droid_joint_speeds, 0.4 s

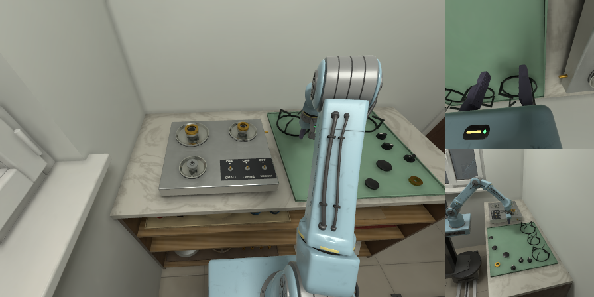R joints 10 40 -13 90 -6 60 -42, 592 -177 986, 0 0 -100, 0 100 0, 53. Torso joints 554. Base. Camera 19 180 1541, 68 -4 -73, -5 -100 0

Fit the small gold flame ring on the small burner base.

[0.46, 0.05, 0.03, -0.02, 0.00, -0.05, -0.41, 0.27, 0.000, 0.000, 0.000, 0.000]
